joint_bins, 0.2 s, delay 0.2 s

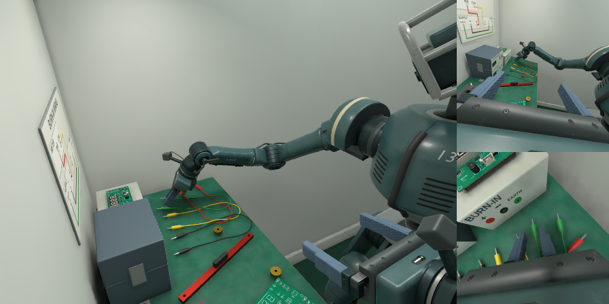R joints 30 48 -12 87 -146 78 27, 572 -481 48, 53 -21 -82, -37 -93 0, 27. L joints 40 37 -13 117 -70 72 -29, 408 87 299, 6 -98 -21, -100 -7 3, 110. Torso joints 382. Base. Camera 681 299 586, -36 -83 -43, -91 40 -2

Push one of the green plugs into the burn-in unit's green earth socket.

126 126 127 123 126 122 127 62 128 128 128 128 128 128 128 255 128 128 128 128
